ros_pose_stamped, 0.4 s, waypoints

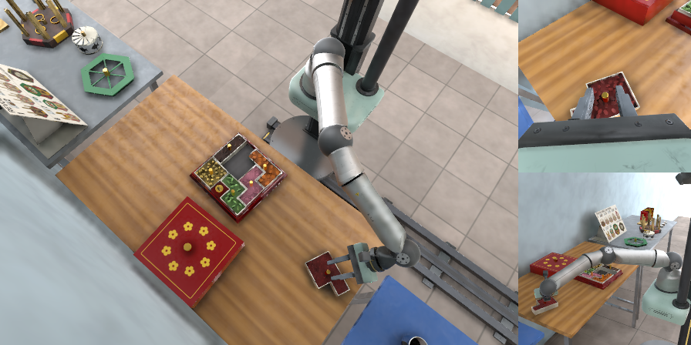R 594 455 83, 58 -48 -66, -64 -77 0, 36. Base. Camera 835 353 1141, -30 -25 -92, -65 76 0
pose: {position: {x: 0.5937, y: 0.4546, z: 0.0828}, orientation: {x: 0.856, y: -0.311, z: 0.389, w: 0.141}}
gripper: {position: 0.0358}
base: {forward: 0.0000, left: 0.0000, turn_left: 0.000}

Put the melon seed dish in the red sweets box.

pose: {position: {x: 0.6012, y: 0.4485, z: 0.0474}, orientation: {x: 0.856, y: -0.310, z: 0.389, w: 0.140}}
base: {forward: 0.0000, left: 0.0001, turn_left: 0.000}
